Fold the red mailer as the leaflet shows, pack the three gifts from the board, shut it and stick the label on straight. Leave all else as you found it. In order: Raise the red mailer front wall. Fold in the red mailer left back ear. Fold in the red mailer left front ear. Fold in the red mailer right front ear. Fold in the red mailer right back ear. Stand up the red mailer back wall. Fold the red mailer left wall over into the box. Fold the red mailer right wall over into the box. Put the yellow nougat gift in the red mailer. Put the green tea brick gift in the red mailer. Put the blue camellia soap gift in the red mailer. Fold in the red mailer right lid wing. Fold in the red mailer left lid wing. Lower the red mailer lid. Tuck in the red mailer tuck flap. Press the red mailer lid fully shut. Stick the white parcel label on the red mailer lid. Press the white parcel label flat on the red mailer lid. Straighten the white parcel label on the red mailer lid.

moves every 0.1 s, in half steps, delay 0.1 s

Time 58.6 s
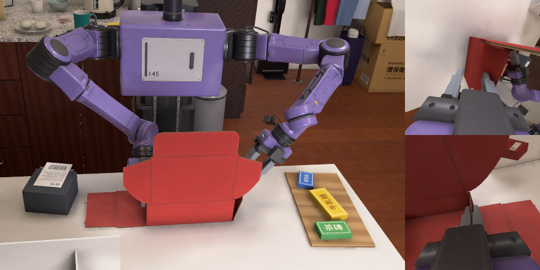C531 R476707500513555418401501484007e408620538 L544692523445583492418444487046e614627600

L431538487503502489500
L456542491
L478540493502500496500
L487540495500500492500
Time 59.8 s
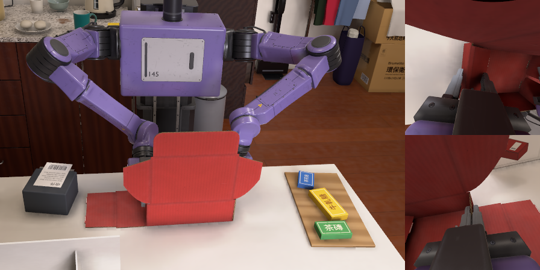C531 R476707500513555418401500484007e408620538 L530708518483596478403480489043e599618576

L505548479477492467500
L505550479477492469500
L505538485482494478500
L503520489491498490485
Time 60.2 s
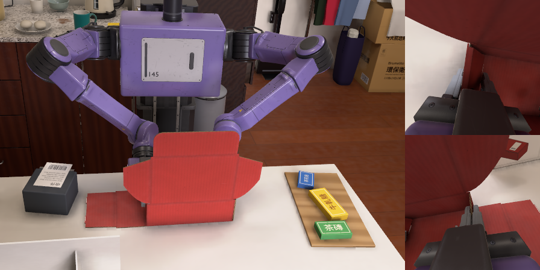C531 R476707500513555418401500484007e408620538 L530716515504593464401498485044e590616568

L507508496
L506506497499502501490
L511504498500502500490
R499516496 L514502498500502500490
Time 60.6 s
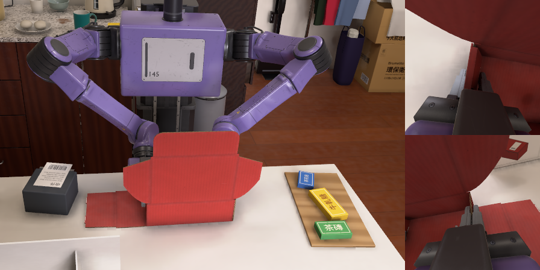C531 R476707500513555418401501485007e408620538 L532717515506592462401500484031e588616567

L518498499499502499490
L518496499499502496490e515500511
R499516496 L517496498499502496490
L510498496499500496490
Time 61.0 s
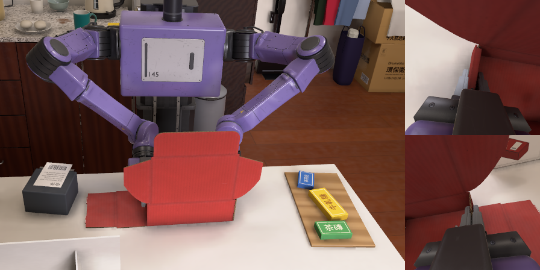C531 R477707500514556418401500484007e407620538 L534716515505593462401499485019e591616569

L507500496500500497491
L504498496500500497492
L502500496499502499493
L502500496500502500493
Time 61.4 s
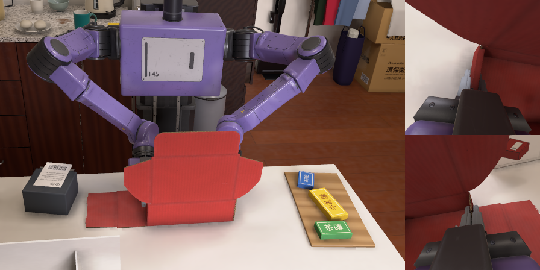C531 R477707500514555418401500484007e408620538 L535716515506592462401500484013e591617569

L502500496500502500494
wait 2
L500506497500500500506
L500512497
L500518497
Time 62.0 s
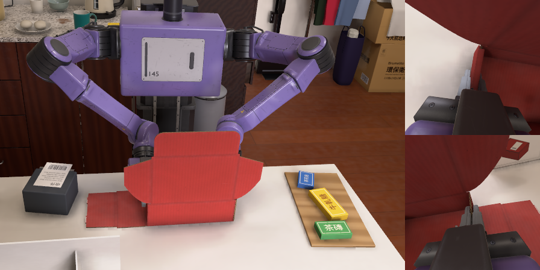C531 R477707500514555418401500484007e408620538 L535716515506592462401500484013e591617569

L497524497
L497528497
L497532497
L497532497501502501506
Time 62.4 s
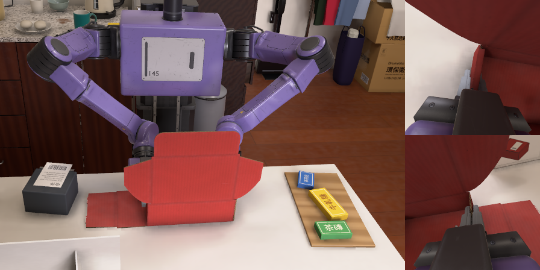C531 R477707500514555418401500484007e408620538 L535717515507592462401501484014e590617568

hold
hold
hold
hold
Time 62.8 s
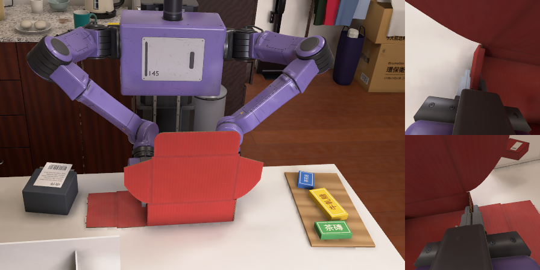C531 R477707500514555418401500484007e408620538 L535717515506593463401500484014e590617568

hold
R497514494499500501518 L497524494497502500490
R497508494 L499522496
R497468497 L499520496
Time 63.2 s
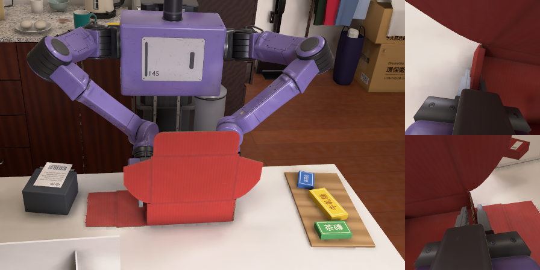C531 R477708500514556418401500484025e408620538 L534717515506593463401501485013e590617568

R493428501500500500500 L499518496
R486410502509498495500
R474428502522494488500
R466458499532490484500
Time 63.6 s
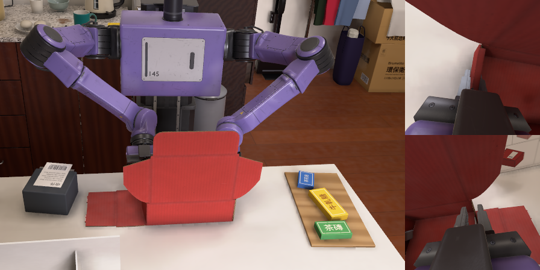C531 R475696501515558420402502483025e403613541 L534717515506593463401501485013e590617568

R460482498536486483500
R462496500538486482500
R462504500538486479500
R462504500538486479500
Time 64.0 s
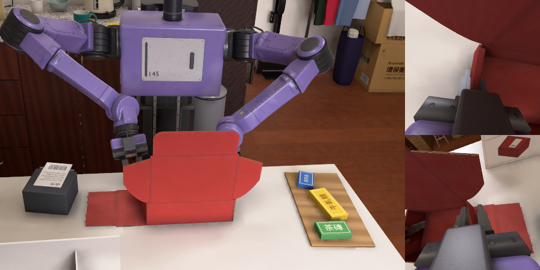C531 R469692502528571435404517477025e387606551 L534717515506593463401501485013e590617568

R460502501538486479496
R460500501535488482500
R460498501532488484500e501446534
R459496497526490487495e500460530
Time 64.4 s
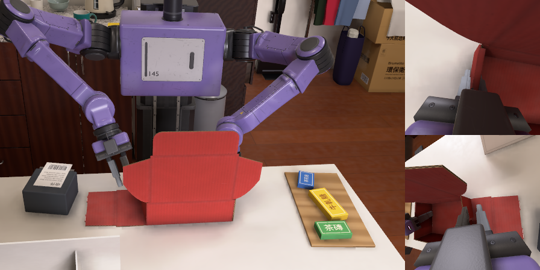C531 R461692503542579455409534475021e379602560 L534717515506593463401501485013e590617568

R455492493525490485500e458516534
R449492495527490486495e421574541
R441492500533488483500 L502518496495498510500
R432492506536486480500 L502518496493498525500
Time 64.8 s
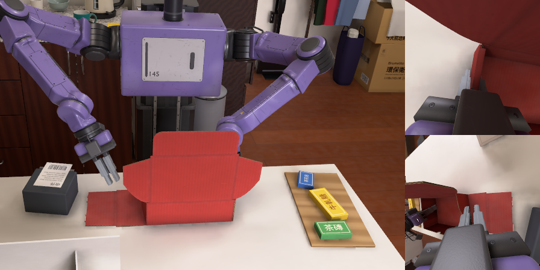C531 R453691503550581470414545476011e373602566 L534717515506593463401500485013e590617568

R428488504538486479500 L502518496490498539500
R428486504538484479490 L503516497490498545500
R429488503539484480500 L503516497491496538500
R429496503539484480500
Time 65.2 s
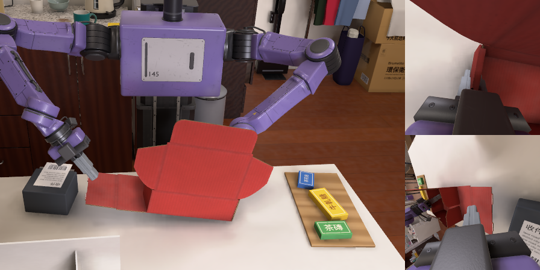C531 R440688504562578492422560481000e362617573 L534717515485590460403478487013e598620575

R446524503532486484500
R476568503522490488500
R498580504
R506556500
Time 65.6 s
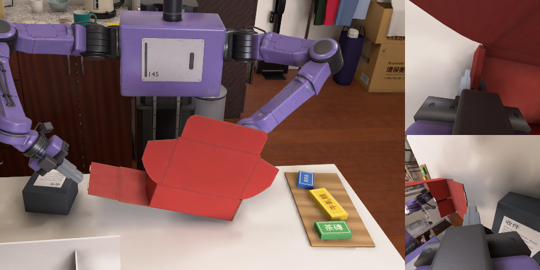C531 R432691504569572510429570487000e363620570 L535717515481589459405473486013e602621578

R503520497501500501500
hold
hold
hold
hold
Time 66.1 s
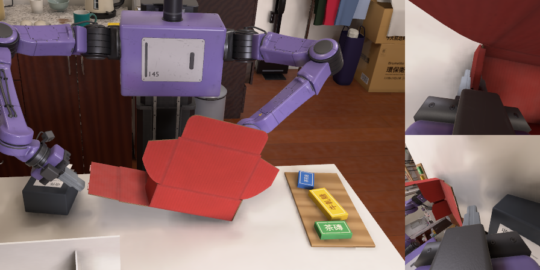C531 R432698505569571512430570488000e365622567 L535717515481589459405473486013e602621578

hold
hold
R502504496
hold
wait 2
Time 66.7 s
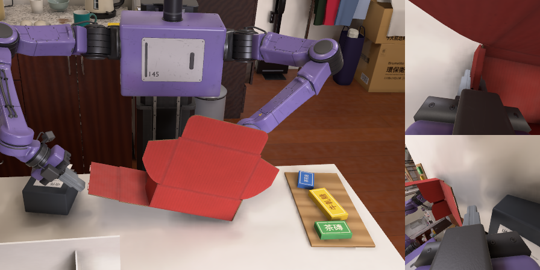C531 R433698505569571512430570488000e365622567 L535717515481589459405473486013e602621578

R517502501
R532502503
R548502505
R548506505 L502518496496498498500
R532530503500500503500 L500518497499498484500
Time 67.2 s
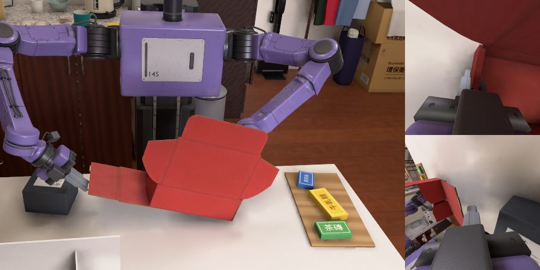C531 R437698505569571512430570488000e366621565 L535717515481589459405473486013e602621578

R518548499500500506500e512512481 L499518496501498469500e463498460
R531518504500500508500 L499518496503498459500
R556468508500500511510 L499520496502500460500
R582432512498500515500 L500518494501500475500
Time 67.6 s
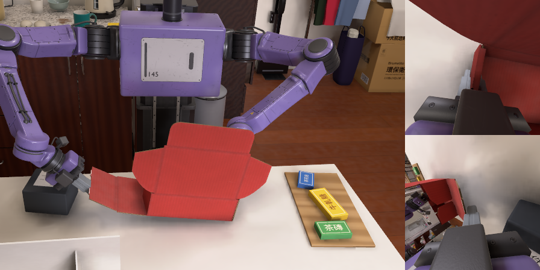C531 R441703506567573511428568488000e368622563 L534717515496592462402489485013e596619573

R594434514496500517520 L502518496
R604456516498500521500
R608480514496500522516e578436455
R608506514496500522500e591446448
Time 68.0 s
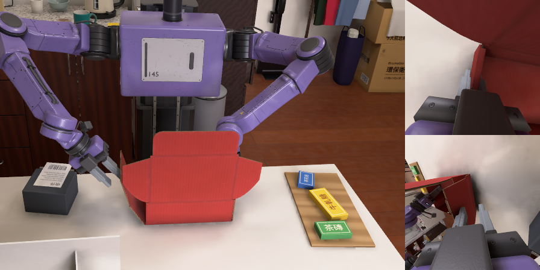C531 R457692509560580510421560487030e375611559 L534717515506593463401500485013e590617568

R599526512498500518500e593466450
R572538510500500511500e574486459
R545542505500498506500e548502472
R524540502500498506500e532508479
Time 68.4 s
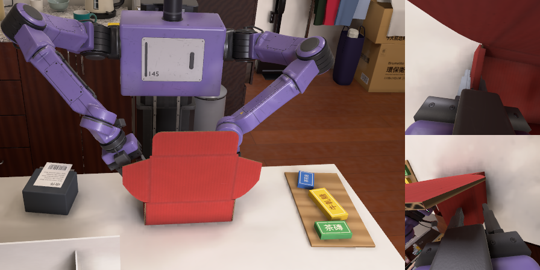C531 R474695512549587508415550486046e390603551 L534717515506593463401500485013e590617568

R514540501498498510500
R510540496491500517500
R509540492482502525497
R508536488475502529500
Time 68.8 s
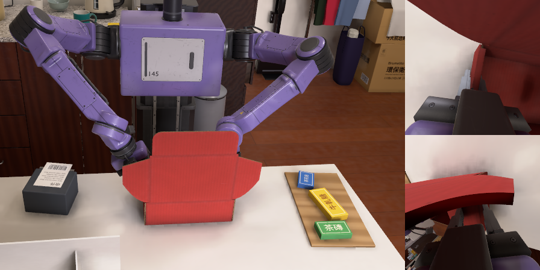C531 R477701512545589507412545485046e397603547 L534717515506593463401500485013e590617568

R506534486472504531500
R506534486470504530500
R506536483470506530500
R505540482471506527500
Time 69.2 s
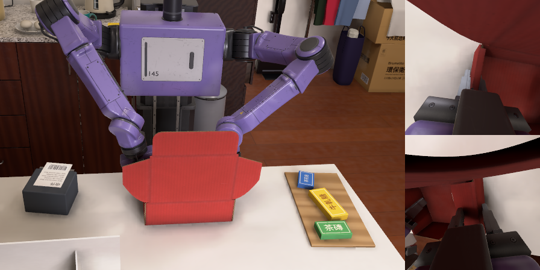C531 R478706511529595490406526481044e417592548 L534717515506593463401500485013e590617568

R505540482471506524500
R503530486480504516500e616498534
Re544506509
R502510493499500501500e481510485
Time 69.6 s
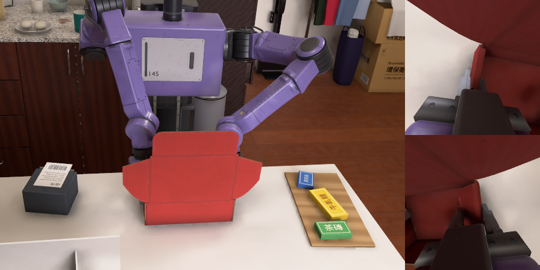C531 R479711509513595473402508481044e445587556 L534717515506593463401500485013e590617568

Re454512474
Re440518468
Re426522464
Re414532460
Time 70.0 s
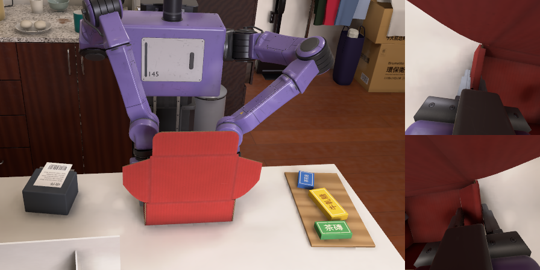C531 R479712508513595472402507481044e440588553 L534717515506593463401500485013e590617568

R502508493499500501497e422538463
R502526487487504507508e491530478
R505538482478504512500e555522495
R505536485481504512500e568514503
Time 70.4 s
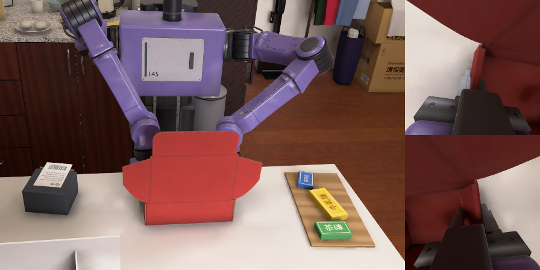C531 R479713508511595469402506482042e429593547 L534717515506593463401501485013e590617568

R503522489491502505486e537508501
R499512493e506506497
R496508496501498499490e494502497
R492506494501498501490e490502498
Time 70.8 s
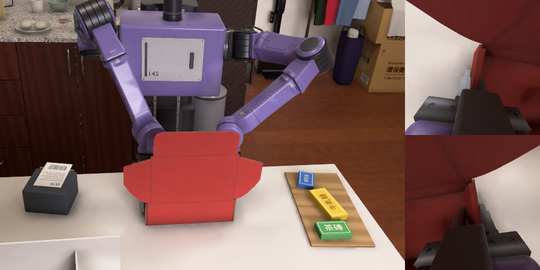C531 R478717506506592461401500484033e437594548 L535717515506593463401501485013e590617568

R486502494501498501490
R483498494500498503490
R482496492500498503490
R488496492498498504490
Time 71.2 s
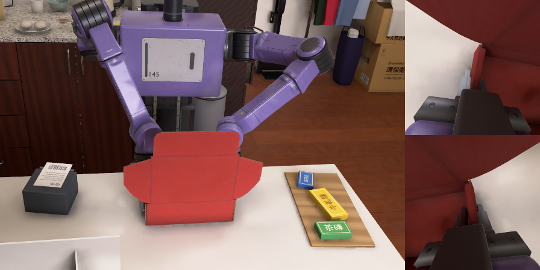C531 R477716506508592462401501484023e435594548 L535717515506593464401500485013e590617568

R490498493498500504490 L499518496
R492500494498500504492
R495502494500500503493
R496502496499498501493
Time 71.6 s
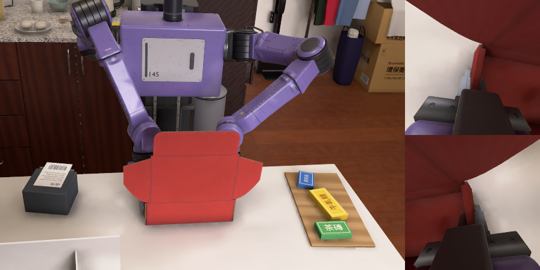C531 R475716506507592462401500484014e434593548 L534717515506593463401500485013e590617568

R497502494500498500493
L502518496
hold
hold
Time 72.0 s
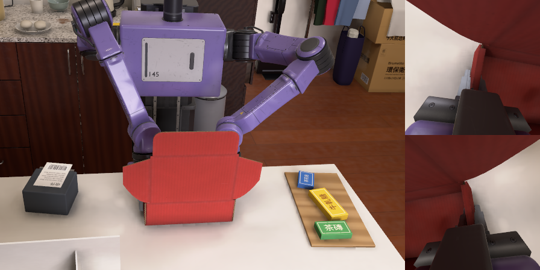C531 R475716506506592461401499484013e435593548 L534717515506593464401500485013e590617568

R499506496500498500506 L502518496497500500521
R499512496 L502512496
R502518496 L503486497
R502522496 L503454497
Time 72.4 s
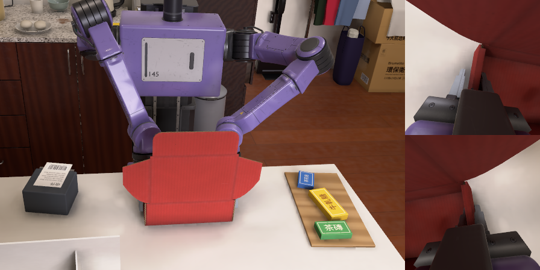C531 R475716506506592461401500484014e435593548 L534717515506593464401500485034e590617568

R502528496 L500424494e516462526
R502530496500498500506 L500410497
R502530496 L504404502503500500500
R502526496 L515402508507500502503
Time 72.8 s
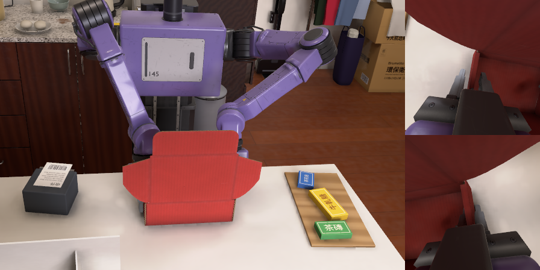C531 R475717506506592462401499484014e436594548 L534704515506592462401500485034e592612572

R502520496 L534420525518498502500e536466557
R502514496 L553444546531498504504e548488564
R502512496 L568468562539498504500e554504567
L572478569542500507500
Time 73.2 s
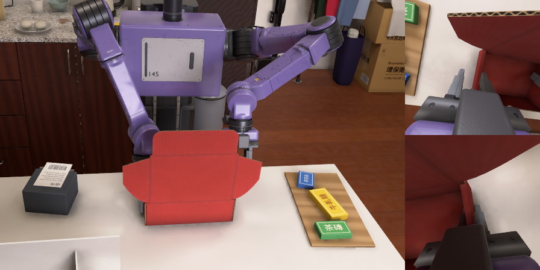C531 R475717506506592462401499484014e436594548 L541691521505596473401500484038e598605581

L572482572542500507500
L568482568541498506500
L548490546530498503503
L523496522
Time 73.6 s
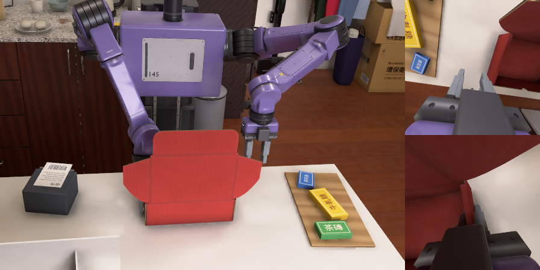C531 R475717506506593463401499483014e436594548 L552687532501600494401500484038e607607593

L505502506506500500500
hold
hold
R503512494497500500520 L537514487500498500506
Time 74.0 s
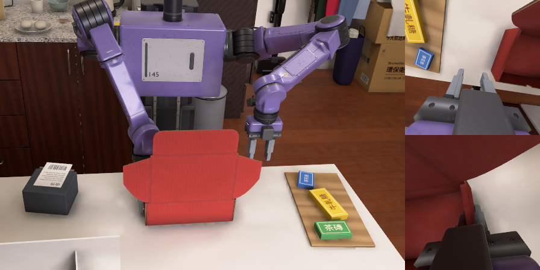C531 R475717506506593463401499483014e436594548 L555687536500600500401500483041e608607595

R503506494 L576528476500494500513e522532524
R500482494 L607538469501492501500e528544531
R502450493 L613542469503490500507e524542526
R502422493 L612540471501490499500
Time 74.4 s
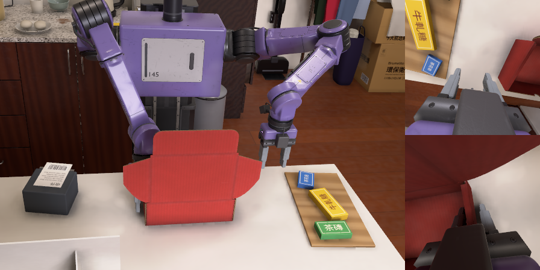C531 R475716506506593463401499483034e435594548 L568691532499600501402499480061e611612599

R500408500 L609538473499490499508
R493402504501500499500e439450534 L609536473499492499500
R483400508507500502503e415460532 L610538472499492499507
R458418517518500502500 L609540470499492499500
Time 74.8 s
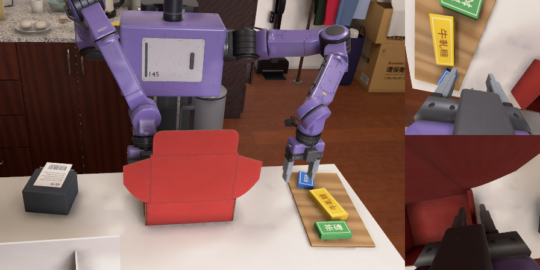C531 R475700506506592462401500483034e429584554 L587698527499600501403500475076e613617602

R432444530530500505500 L606538470499490499504
R415468540538500506500 L590532474499492499500
R410478544542500507503 L569524480499494499500
R409482546542500507500e403526513 L540514487
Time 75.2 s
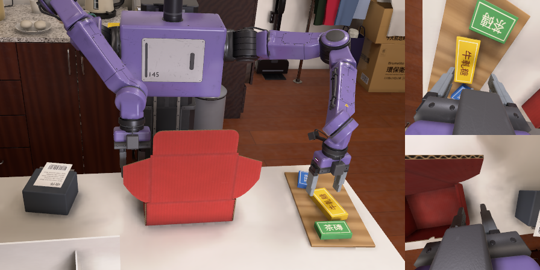C531 R463689511503597478401499483040e410582558 L605704522499600501405500470080e614620601

R413484542541500506500
R439490532530500505500 L504500499
R468496516
R491500505
